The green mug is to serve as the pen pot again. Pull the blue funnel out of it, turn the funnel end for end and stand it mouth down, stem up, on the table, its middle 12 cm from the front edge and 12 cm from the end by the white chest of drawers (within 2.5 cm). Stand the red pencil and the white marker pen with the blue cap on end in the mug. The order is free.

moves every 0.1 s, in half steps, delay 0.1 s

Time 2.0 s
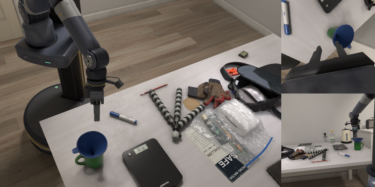C548 R470706396499593463512463408048e426602474

R494512471495516497500
R497504489
hold
hold
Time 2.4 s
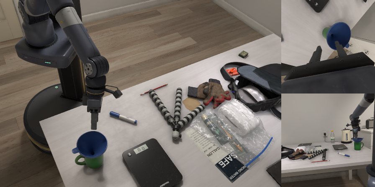C548 R469709390497592460502460408048e427607469

hold
hold
R498496503
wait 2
R499500502500500500478
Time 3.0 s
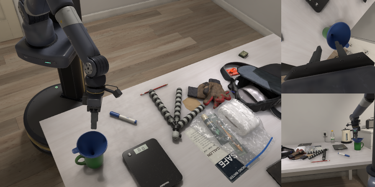C548 R469708391497592460503460408048e427606470

R495512497
R492526493
R491538488501500498500
R493542484
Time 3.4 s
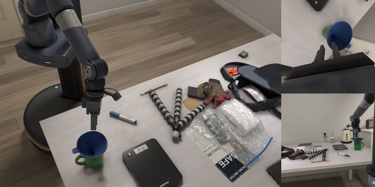C548 R468713389497592460503460408026e427608468

R496536486
R499526490
R498512496
hold
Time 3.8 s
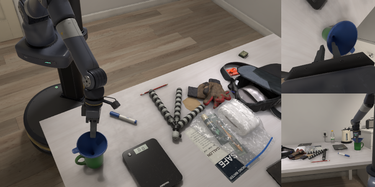C548 R467720386497592461502461408026e429613464

R499498502
R499498502500500500474
hold
hold
hold
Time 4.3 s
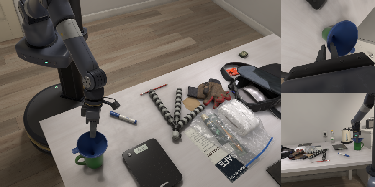C548 R467720386497592461502461408013e429614464

hold
hold
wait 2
R498480503503498502500
R499460502503494506500
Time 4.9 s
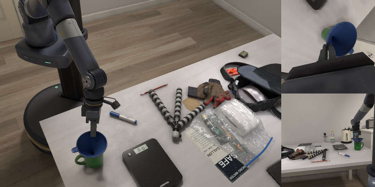C548 R467720386497592460503460408007e429614464

R504452498504486514500
R508462498507476520500
R509470496508472523500
R509474496508472523500
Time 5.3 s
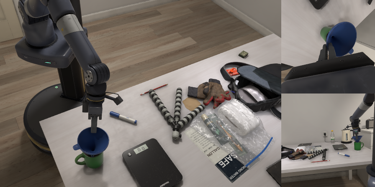C548 R468712386493593463516464408007e429612465

R510474499509472521500
R510474499509472521500
R508478498509474521500
R509478496509474521500
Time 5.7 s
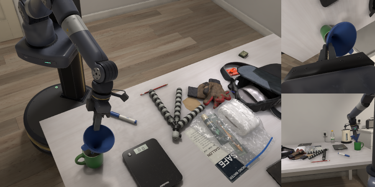C548 R471706385485593467541475412007e432615465

R508476498509472521500
R507478500510472522500
R506478501511474520500
R504478505511474520500
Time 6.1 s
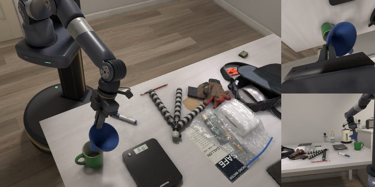C548 R473702384476592469562490422007e435620464

R500478507513472521500
R498480511513472521500
R495480516514474520500
R493484519514474520500
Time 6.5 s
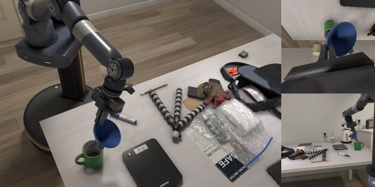C548 R474697385467590473577508437007e438624463

R492492521516474521500
R490500525516476521500
R487510527516476521500
R487516527517474519500
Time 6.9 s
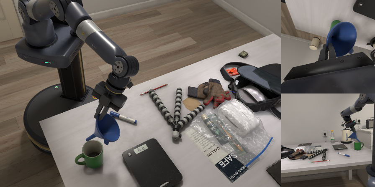C548 R472696389459588476585527455007e440625464

R486524529517474519500
R486528529518476520500
R486530529519476518500
R486532529519476518500
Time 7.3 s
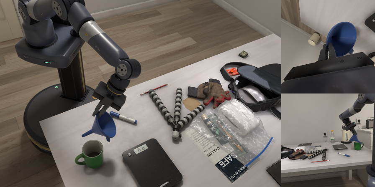C548 R469701395450584478586545477007e442626466

R486530529519478518500
R487532527521478519500
R488534525521478519500
R491532523522478517500
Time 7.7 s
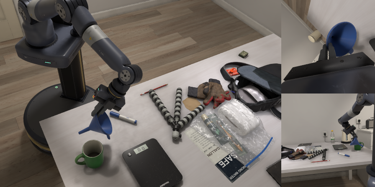C548 R467709401442579482581559500007e444628466

R492532521522478517500
R493532517522478517500
R496528511520482514500
R497522510516488512500
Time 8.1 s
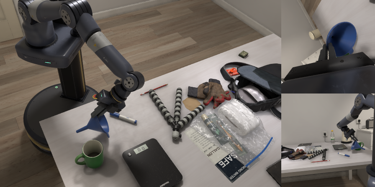C548 R465716405434574484570567524007e447634466

hold
R498502503503498502500
hold
hold
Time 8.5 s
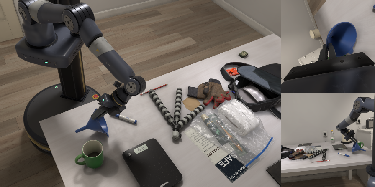C548 R465719406431571486565569533007e449639466

R500512500498500499500
R500524500
R500528500
R499524502501500498519
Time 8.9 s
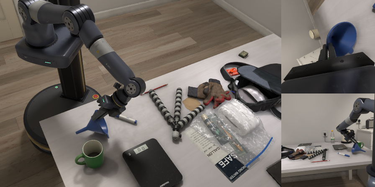C548 R465722406432571486565569533007e449640465

R499514502
hold
hold
hold
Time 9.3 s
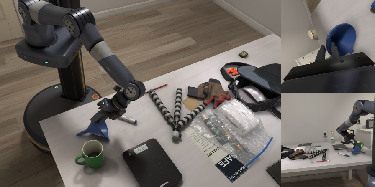C548 R465726406432572486565568534026e450643465

hold
hold
hold
R509476505
R519454507500500500512
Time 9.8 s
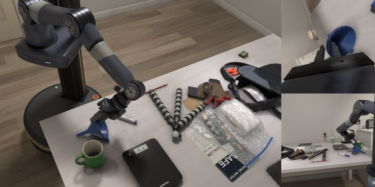C548 R465725406432572486565568534026e450643465

R525436510500506496500
R525430510503514490500
R509450508508522486500
R492478507510528483500
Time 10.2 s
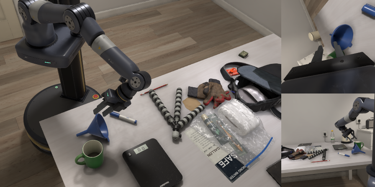C548 R471712408435575492571564530038e450639466

R482494503510530483500
R480500502510530483500
R480504502509532480500
R480502502509532480500
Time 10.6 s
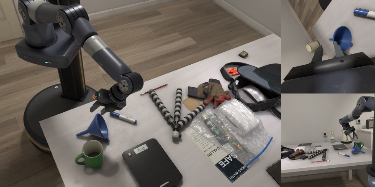C548 R468711408446583512584552517038e444638462

R480500502509530480500
R480502502509530480500
R480502502511530481500
R483504502511530481500
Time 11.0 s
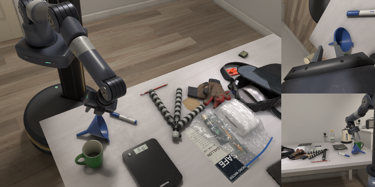C548 R464712409464589529593538499038e437634457

R483506502509532480500
R483508502508530482500
R483508502510530483500
R484510500511530481500
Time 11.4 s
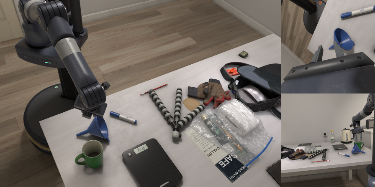C548 R460714408485590542594525479038e429630453

R484512500509530480500
R484514500509530480500
R485516498508530482500
R483516497508530482500
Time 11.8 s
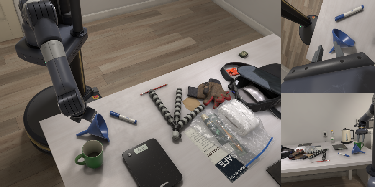C548 R457717408509587549590514459038e420628449

R485518498509530480500
R485520498509530480500
R483524497511532481500
R482524494511532481500
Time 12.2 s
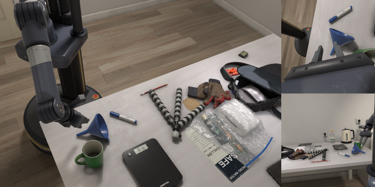C548 R454721407533580550580505440038e412628446

R484526495508530482500
R484528495508530482500
R484528495509530480500
R482528494509530480500
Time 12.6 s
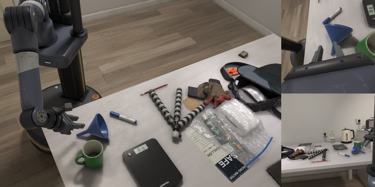C548 R450728405555570545563500423038e404630442

R482528494508530482500
R482528494510530483500
R482528492509530480500
R482528492509530480500
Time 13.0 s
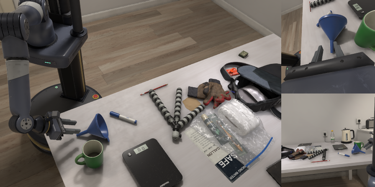C548 R447734404574558535544499410038e397635439

R483522493507526483500
R487516495504520489500
R493510500503512495500
R496502502
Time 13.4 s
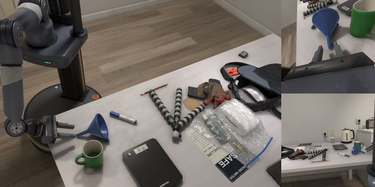C548 R444739402585548524527500404038e391641437

hold
hold
R511506504500506500494
R524512507501512498500
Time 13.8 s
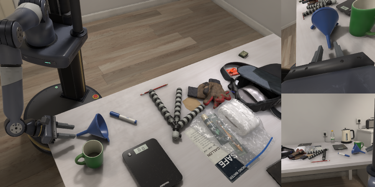C548 R444740402585548523526500403038e390641436

R532518512500510500500
R535518511498506499500
R530514508498504499500
R520510505
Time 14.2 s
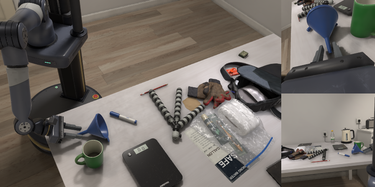C548 R451744404587547517519500402032e394642437

R511504504
hold
hold
R498498503500500500479
hold
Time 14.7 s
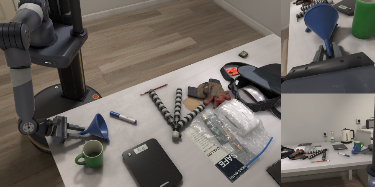C548 R453745404587547516519500402032e397643437

hold
hold
hold
hold
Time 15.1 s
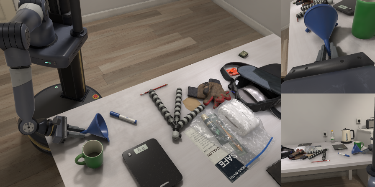C548 R453745404587547517519500402017e397643437

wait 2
R497480501499500506500
R495460501498500515500
R491454504498502524500
R491460504497502533500
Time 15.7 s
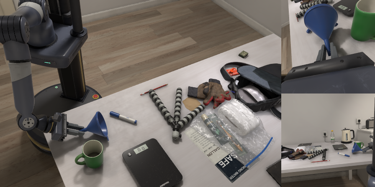C548 R453740404583554516518501402017e397637438

R491464504496502535500
R493466505496502535500
R495472504496502535500
R496474502496502535500
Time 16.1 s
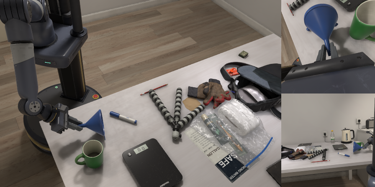C548 R451732405566574513516503401017e401622446

R498476503497502533500
R498478503496502530500
R500478504496504528500
R500480504497504526500
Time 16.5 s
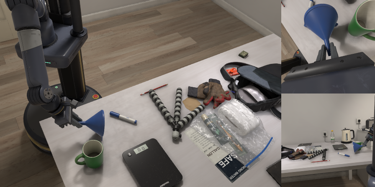C548 R451728405546588510513504401017e406613453

R502482504497502529500
R502480504497502529500
R500482504497502529500
R497482505497502529500
